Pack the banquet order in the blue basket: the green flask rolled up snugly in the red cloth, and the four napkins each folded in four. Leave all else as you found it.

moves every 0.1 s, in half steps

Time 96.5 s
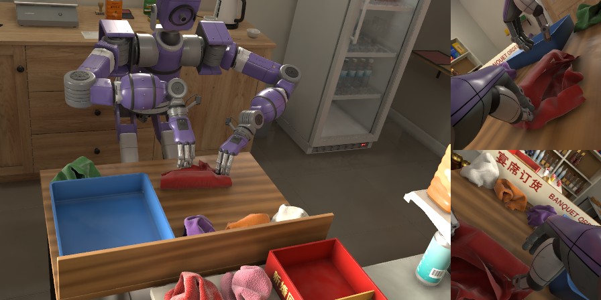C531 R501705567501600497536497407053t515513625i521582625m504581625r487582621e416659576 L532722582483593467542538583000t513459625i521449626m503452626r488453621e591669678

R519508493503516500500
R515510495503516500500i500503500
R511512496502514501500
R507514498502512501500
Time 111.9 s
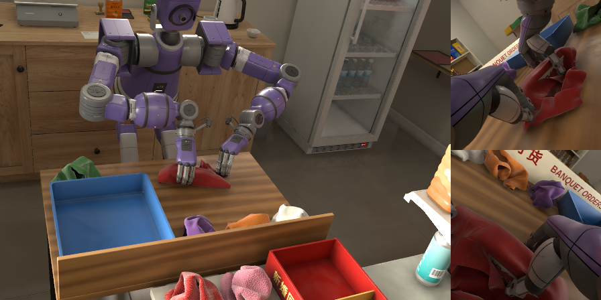C531 R504724568500600500516500401045t520501624i522563626m503560626r487557623e426669576 L533722583483593467542538583000t513459625i521449626m503452626r488453621e591668679

hold
Rm503484492
hold
R501498498m502483492 L500496500
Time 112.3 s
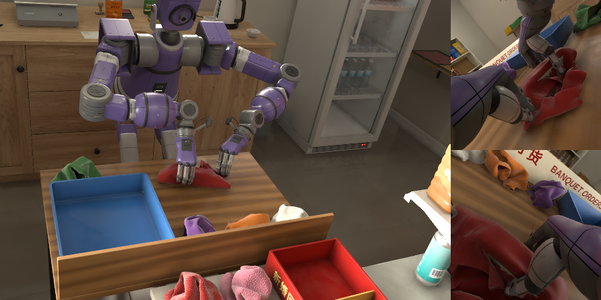C531 R504723568500600500516500401045t521501624i522563626m504560626r487557623e426669576 L533722583483593467542538583000t513459625i521449626m503452626r488453621e591668679

R501490498 L500490500
R501484498 L499484502
R501480498 L499482502
R501478498t499552488i498471487 L499480502
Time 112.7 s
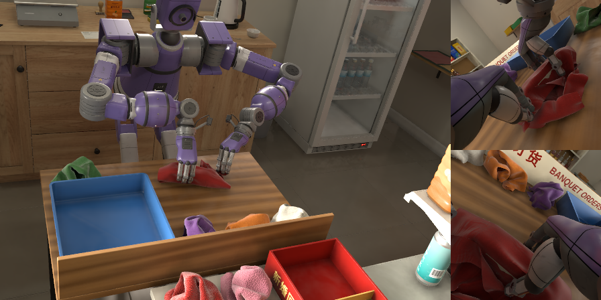C531 R504721567499600500516500401045t521501624i522563626m503560626r487557622e426668576 L532720584483593467542538583000t513459625i521449626m503452626r488453621e592667680

R503478497 L500482503
R503474497t499554487i498468487m502481492r501492497 L500482503
R501476498i500467486m502480491 L499482502
R500480500t496555486i500465485m502478491 L499486502
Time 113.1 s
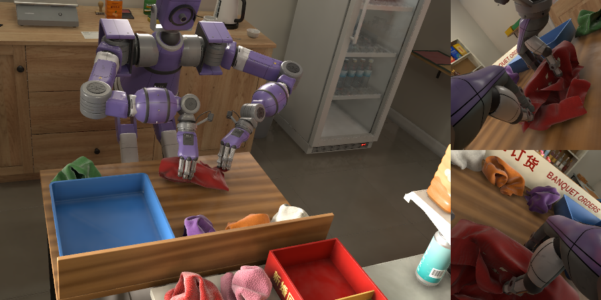C531 R505717567500600500516500401044t524502624i521563627m502559627r487556622e427666576 L532716584483593467542538583000t513459625i521449626m503452626r488453621e592665680

Ri498464485m503478491 L499492502
Rt496557485i498463485m504477491
Rt496558484i498463484m501476489
Rt497559484i497461483m502474488
